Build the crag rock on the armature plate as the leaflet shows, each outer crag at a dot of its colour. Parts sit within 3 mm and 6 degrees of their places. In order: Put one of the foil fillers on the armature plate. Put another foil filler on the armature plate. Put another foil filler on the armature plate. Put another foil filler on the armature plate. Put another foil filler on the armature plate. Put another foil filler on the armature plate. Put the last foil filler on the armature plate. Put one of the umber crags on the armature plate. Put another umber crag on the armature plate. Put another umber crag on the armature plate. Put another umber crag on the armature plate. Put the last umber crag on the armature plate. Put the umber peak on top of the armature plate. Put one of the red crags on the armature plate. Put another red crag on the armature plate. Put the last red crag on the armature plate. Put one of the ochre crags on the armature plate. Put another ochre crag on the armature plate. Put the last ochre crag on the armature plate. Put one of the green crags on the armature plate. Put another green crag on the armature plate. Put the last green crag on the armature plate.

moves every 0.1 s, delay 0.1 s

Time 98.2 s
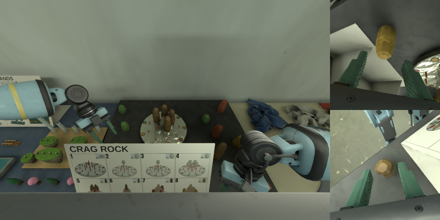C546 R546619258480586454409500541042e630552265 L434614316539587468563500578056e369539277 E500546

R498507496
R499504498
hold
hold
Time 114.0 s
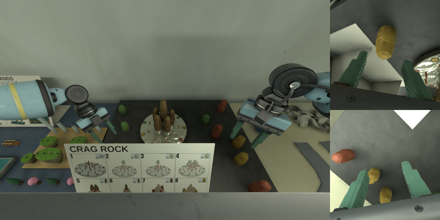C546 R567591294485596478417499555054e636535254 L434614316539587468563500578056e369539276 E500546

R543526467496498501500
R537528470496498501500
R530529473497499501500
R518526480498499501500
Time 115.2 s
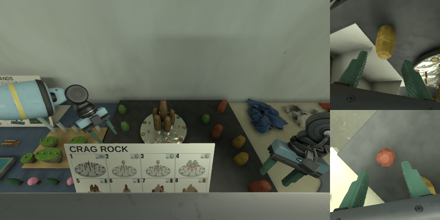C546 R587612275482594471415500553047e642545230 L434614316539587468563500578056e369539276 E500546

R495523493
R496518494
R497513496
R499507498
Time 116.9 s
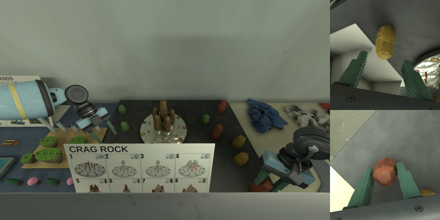C546 R584619271482594471416500555037e642546231 L434614316539587468563500578056e369539276 E500546

R483453522500519500500
R476454532500524501500
R472459538500527501500e495484530
R468464540500529501500
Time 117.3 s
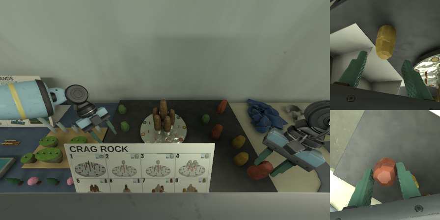C546 R576600282474594478436500577037e641543235 L434614316539587468563500578056e369539276 E500546

R465467541500530501500
R463472539500531501500
R462474538500532501500
R461477534500532501500e481478535
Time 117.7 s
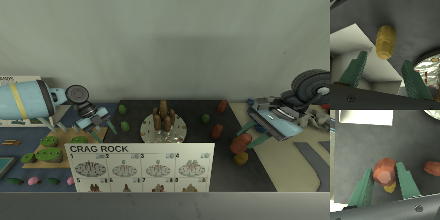C546 R561587300467594492476500597037e637535251 L434614317539587468563500578056e370539277 E500546

R460479532500531500500
R458481529500531500500
R456483527500531501500
R454485523501532501500e467473533
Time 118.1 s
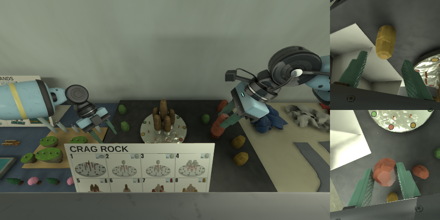C546 R543578313467594507523501597037e628526266 L434614317539587468563500578056e369539277 E500546

R452487519500532501500e460471533
R449489515500531501500e453472533
R447491513500531500500e447471531
R446496509500531500500e440474529
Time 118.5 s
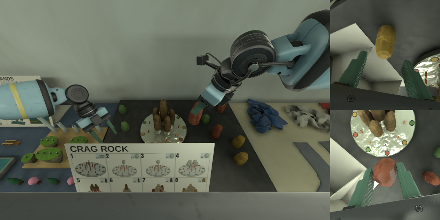C546 R519573322476594523569500572037e604511285 L434614317539587468563500578056e369539277 E500546

R443499505500531501500e435477525
R442505500500531501500e430480520
R444510498500529501500e427486515
R452519496500524500500
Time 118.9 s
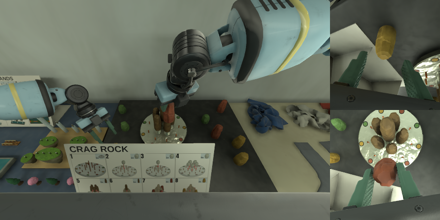C546 R497574323487594531592500540037e582504292 L434614317539587468563500578056e369539277 E500546

R463529496500520500500
R477538497500515501500
R489546499500510501500
R497551500
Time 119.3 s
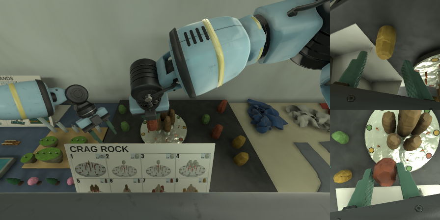C546 R483588322495594534599500513037e558505297 L434614316539587468563500578056e370539277 E500546

R500550500500501500500
R501540499e491521507
R501528500e493514504
R500514500e495505501
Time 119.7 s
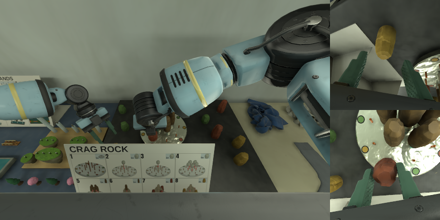C546 R483607322496594534599500511037e552516301 L434614316539587468563500578056e369539276 E500546

Re497501500
hold
hold
R504501506
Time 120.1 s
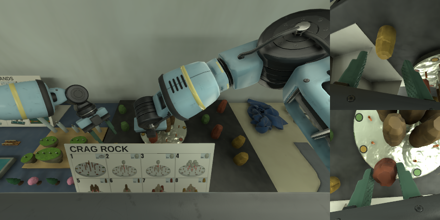C546 R482610322496594534599500511037e550518302 L434614317539587468563500578056e369539277 E500546

R507502511
R506503510
R503503506
R501504503
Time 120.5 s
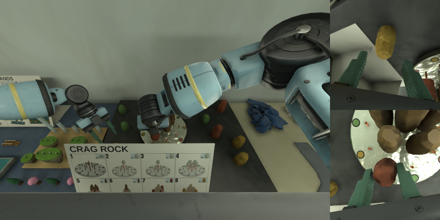C546 R484611326496594534599500511037e552519302 L434614316539587468563500578056e369539276 E500546

R500504501
R500506500
R501508499
R501506499
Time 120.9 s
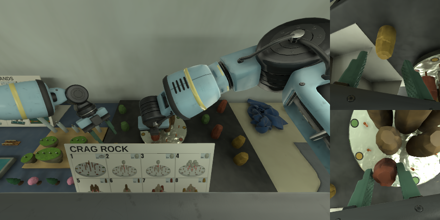C546 R485613326496594534599500511037e552520303 L434614317539587468563500578056e369539277 E500546

hold
hold
hold
R500504500
R500509500
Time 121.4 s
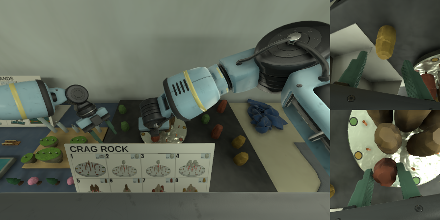C546 R485615326496594534599501511037e552521303 L434614317539587468563500578056e369539277 E500546

R500508501
R501505501500500500510
R501502500500500500505
hold
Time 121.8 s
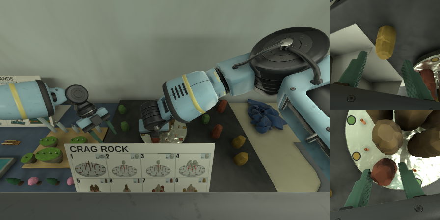C546 R485618326496594534599501511042e552524303 L434614317539587468563500578056e369539277 E500546

R500500500
R500497500
R500483500
R500467500
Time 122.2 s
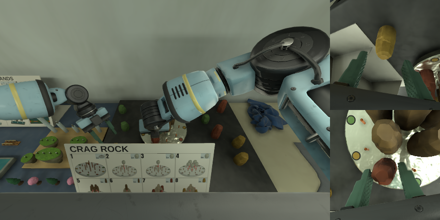C546 R485617326496594533599500511042e552523303 L434614316539587468563500578056e369539277 E500546

R500452500
R502445500500501500512e511467489
R508446503
R517453508499502499500
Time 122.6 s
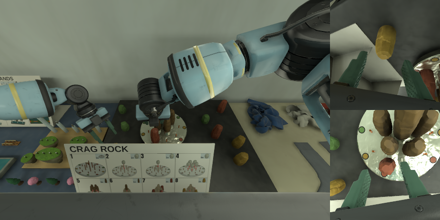C546 R485595326496594534599501511054e556512300 L434614316539587468563500578056e369539277 E500546

R531461515498503499500
R543469521498503500500
R551478525498503500500
R554485527498503500500e542499490
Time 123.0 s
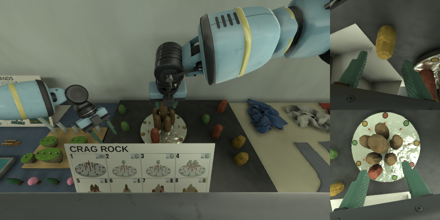C546 R500579333498595532600500507054e570505296 L434614316539587468563500578056e369539276 E500546

R555492528497504500500
R556496528497504500500
R557502529498504499500
R556504528498504499500
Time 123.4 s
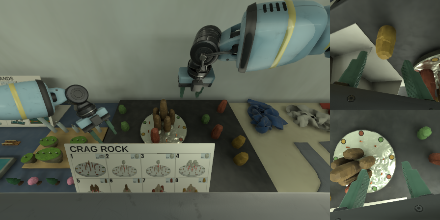C546 R524577345499596528600501501054e588507292 L434614316539587468563500578056e369539277 E500546

R556507528497505500500
R555510528497505500500e520513495
R554514528498504499500e515513497
R553516528498504500500e512516499
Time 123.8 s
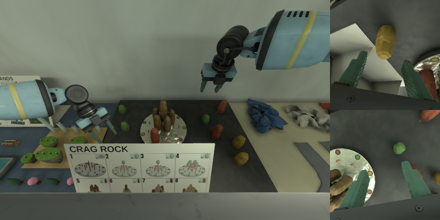C546 R549580357501597524600500495054e599513289 L434614316539587468563500578056e369539276 E500546

R552519528498504500500
R551523528498504500500
R548530527498504500500
R544533527498504500500
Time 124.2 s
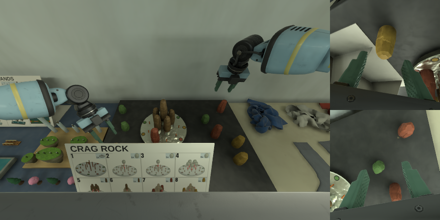C546 R571590370502598520599501489054e603522290 L434614317539587468563500578056e370539277 E500546

R536536523
R527537519499502499500
R516533513
R506526509500501500500
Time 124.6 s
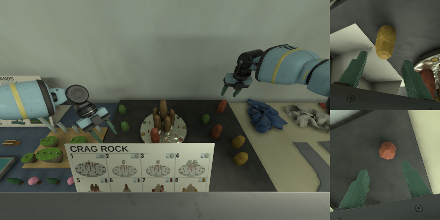C546 R586606379503599517599500485054e599534295 L434614317539587468563500578056e369539277 E500546

R502514505
hold
hold
hold
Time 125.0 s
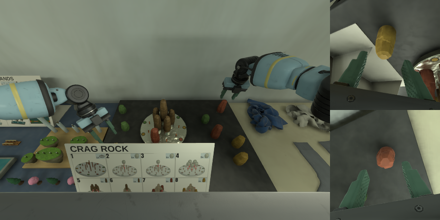C546 R587611381503599517599500484054e597539297 L434614317539587468563500578056e370539277 E500546

R499510501500500500493
R499520502
R499525503
R500522504
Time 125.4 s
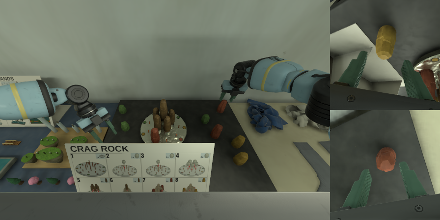C546 R587616381503599517599500484047e595542298 L434614317539587468563500578056e370539277 E500546

R500518503
R500512502
R500506501
R500503501
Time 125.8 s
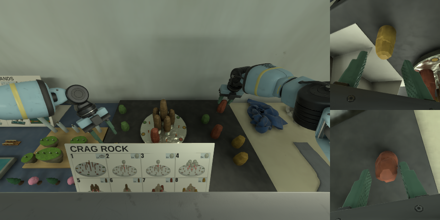C546 R587623382502599517599500484047e592547299 L434614317539587468563500578056e370539277 E500546

hold
R500501500
hold
R501500500500501500460
R500500500500501500460
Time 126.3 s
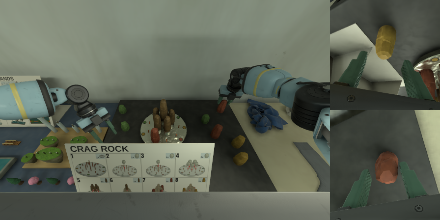C546 R587624382502599517599500484047e591548299 L434614317539587468563500578056e370539277 E500546

R500500500500500500460
R499501500500499500490
R500501500500500500490
R500501500500500500490
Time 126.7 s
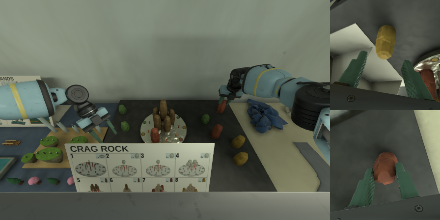C546 R587624383503598517599500484033e591548299 L434614317539587468563500578056e370539277 E500546

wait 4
R499491500
R494482499
R479480497
R462486494500499500500
R449490492500498500500e492482504
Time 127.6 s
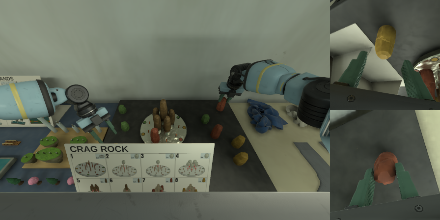C546 R583618382503598517599500484033e593544299 L434614317539587468563500578056e369539277 E500546

R443490491
R442491490500498500500
R441490491
R441493491500498501500
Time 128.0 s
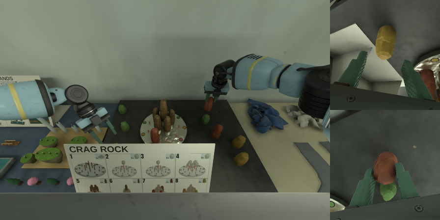C546 R560614377503598517599500487033e588536300 L434614316539587468563500578056e369539276 E500546

R441494490499498501500
R441494490500498500500
R441494490500498500500
R442494490500498500500
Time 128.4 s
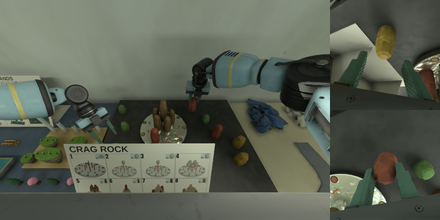C546 R534611373502598517599500489033e575534304 L434614316539587468563500578056e369539276 E500546

R443494491500498500500e460498503
R447496492500498500500e460499501
R454498492
R465501493500499500500
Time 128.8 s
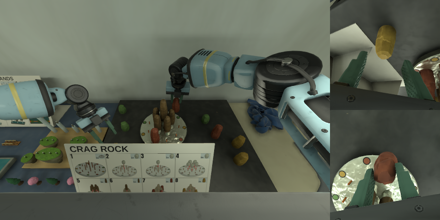C546 R507609370502599517600500493033e555534305 L434614317539587468563500578056e370539277 E500546

R475501496
R488501499
R496500499
R500499500
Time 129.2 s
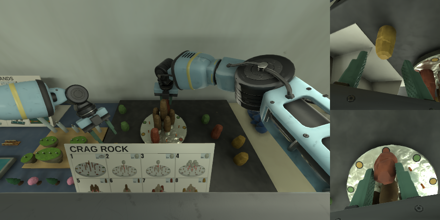C546 R498609368501599517600500493033e549536305 L434614317539587468563500578056e369539277 E500546

hold
hold
R500501496
R499503492
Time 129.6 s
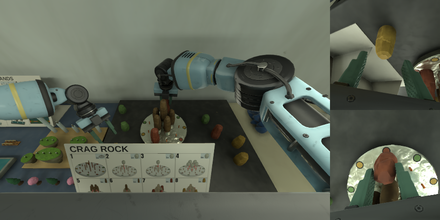C546 R498610367501599517600500493033e550535305 L434614317539587468563500578056e369539277 E500546

R499503493
R500503495
R500503498
R500504500
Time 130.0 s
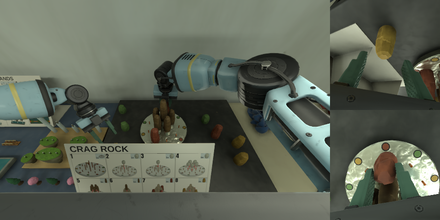C546 R497611365501598517600500493033e551535305 L434614317539587468563500578056e369539277 E500546

R500507500
R500508500
R500505500
hold
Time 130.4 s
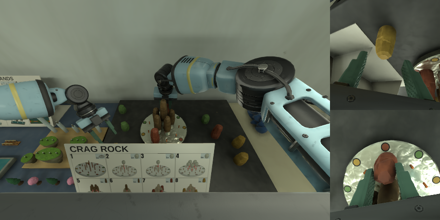C546 R498614365501599517600500493033e551536305 L434614317539587468563500578056e369539277 E500546

hold
R500504500
R500509500
R500509500
R500505500500500500510
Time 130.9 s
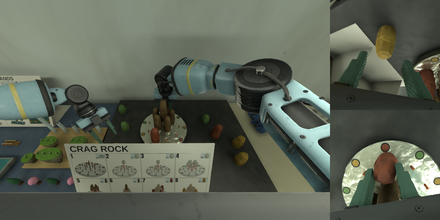C546 R498616365501598517600500493033e550538305 L434614317539587468563500578056e369539277 E500546

R500501500500500500505
hold
hold
R500498500
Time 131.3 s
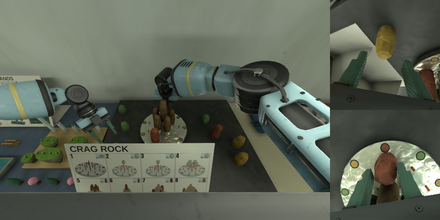C546 R498617365501599517600500493038e550539305 L434614317539587468563500578056e369539277 E500546

R500485500
R501472499
R504466497
R509469495501499500516
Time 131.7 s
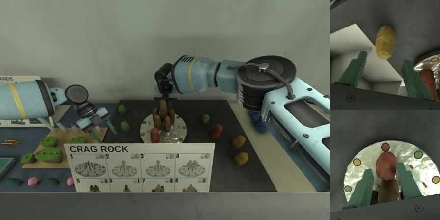C546 R498611365501598517600500493038e551535305 L434614317539587468563500578056e369539277 E500546

R521475489502498500500
R533482483502498500500
R544490477503497500500e552474490
R550497474503496500500e556477485
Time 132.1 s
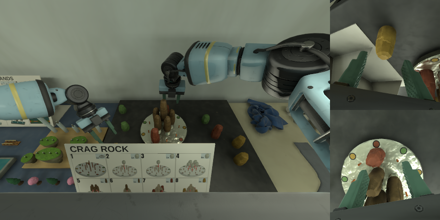C546 R509599359501598521600500496054e570521302 L434614317539587468563500578056e369539277 E500546

R552502472503496500500
R551505473504496500500
R551509473504496500500
R551510473503496500500e554505474
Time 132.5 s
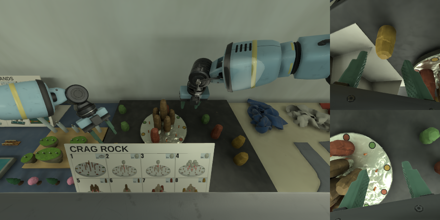C546 R528600349499597526600500501054e588517296 L434614317539587468563500578056e369539277 E500546

R551512473503496500500e555515471
R550514474503496499500e555525467
R545514476503497499500e548524466
R539512480503498500500e538521467
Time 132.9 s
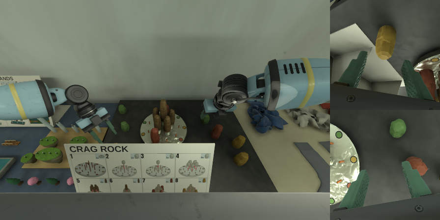C546 R550605337497595531600500508054e612523283 L434614316539587468563500578056e369539277 E500546

R530513485e529521473
R521509491501499500500e518515481
R510506496e508507491
R503503499
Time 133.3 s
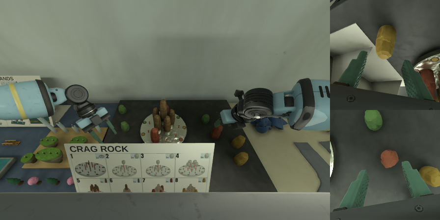C546 R564610330496594534599500510054e625531271 L434614317539587468563500578056e369539277 E500546

hold
R500500500
R500501500500500500493
R499510504
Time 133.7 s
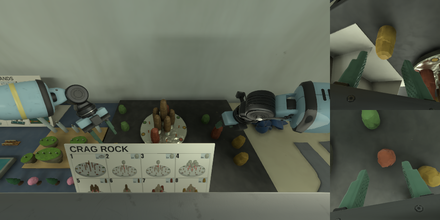C546 R564611330496594534599500510054e626532271 L434614316539587468563500578056e369539277 E500546

R498520507
R498524508
R499523508
R499518507
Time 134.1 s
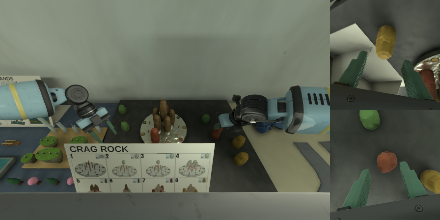C546 R564618332496594534599500510047e624535274 L434614316539587468563500578056e369539277 E500546

R499512505
R499506503
R500503502
hold
